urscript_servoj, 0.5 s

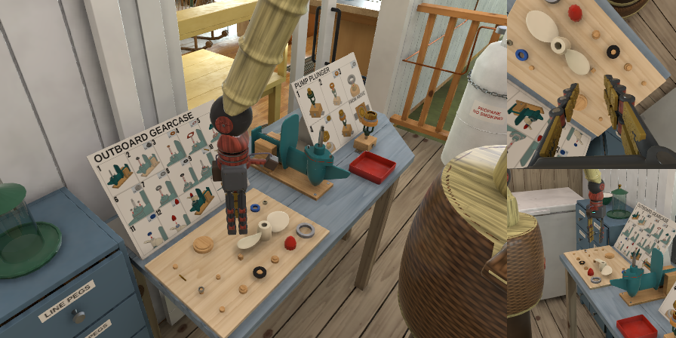R joints -37 31 39 86 -1 24 -20, 468 334 152, 0 -1 -100, -86 52 0, 43. Torso joints 413. Base. Camera -74 651 764, 67 -45 -60, -56 -83 0
servoj([-0.6542, 0.5401, 0.6852, 1.4950, -0.0174, 0.4247, -0.3571])
rq_move(171)
set_torso([0.413])
set_base([0.000, 0.000, 0.0000])

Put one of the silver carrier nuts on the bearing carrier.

servoj([-0.8324, 0.7106, 0.6426, 1.3264, 0.0054, 0.4577, -0.4423])
set_base([0.000, 0.000, 0.0002])
